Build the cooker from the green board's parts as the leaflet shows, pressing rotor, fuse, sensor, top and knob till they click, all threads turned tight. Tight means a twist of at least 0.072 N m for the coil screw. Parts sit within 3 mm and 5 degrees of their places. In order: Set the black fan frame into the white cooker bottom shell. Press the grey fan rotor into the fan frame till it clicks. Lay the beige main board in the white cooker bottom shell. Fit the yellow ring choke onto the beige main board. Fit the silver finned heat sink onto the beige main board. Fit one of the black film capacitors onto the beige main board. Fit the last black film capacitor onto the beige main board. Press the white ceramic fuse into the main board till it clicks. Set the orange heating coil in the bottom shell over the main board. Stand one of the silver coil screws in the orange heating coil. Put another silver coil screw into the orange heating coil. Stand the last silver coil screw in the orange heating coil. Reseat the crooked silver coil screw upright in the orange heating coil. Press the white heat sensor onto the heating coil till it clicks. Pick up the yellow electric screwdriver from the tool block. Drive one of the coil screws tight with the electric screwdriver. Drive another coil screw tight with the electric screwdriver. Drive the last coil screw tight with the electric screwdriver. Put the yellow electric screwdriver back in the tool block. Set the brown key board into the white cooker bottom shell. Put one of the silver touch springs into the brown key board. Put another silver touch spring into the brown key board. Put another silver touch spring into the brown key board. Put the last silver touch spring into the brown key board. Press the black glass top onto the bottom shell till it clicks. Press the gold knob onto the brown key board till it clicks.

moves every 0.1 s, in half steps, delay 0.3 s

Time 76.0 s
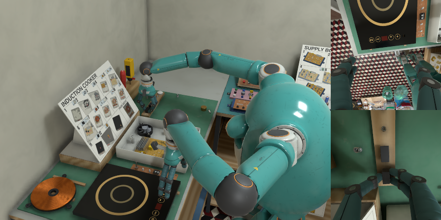C534 R477737605500600500595500468012t500486645i512515646m488515646e551663601 L508696439500600500548500587126t500575645i512426647m488426647e538640371

R503408482499498498500e507444503
R505430447e506454501
R511466415
R512482398499500498500
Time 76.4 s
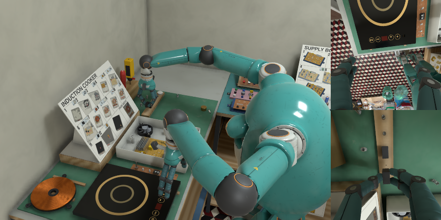C534 R477726604500600500595500468011t500487645i512514646m488515646e552657602 L508696439500600500548500587126t500575645i512426647m488426647e538640371

R511494394
R510498392
R510498392499502498500
R512500391
